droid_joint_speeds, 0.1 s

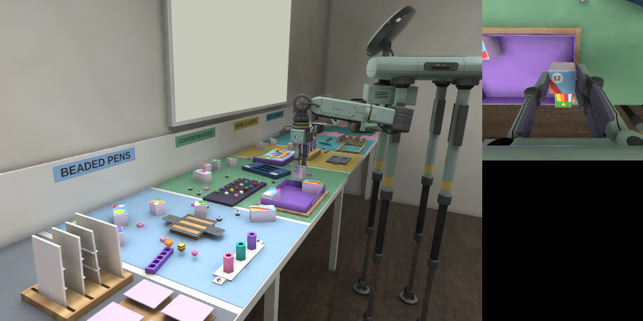R joints -109 99 80 104 79 98 18, 492 404 107, 0 0 -100, -25 -97 0, 38. Torso joints 617. Base. Camera 414 1675 460, 23 -94 -26, -97 -24 1

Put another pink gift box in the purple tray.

[0.00, 0.00, 0.00, 0.00, 0.00, 0.00, 0.00, 0.70, 0.000, 0.000, 0.000, 0.00]
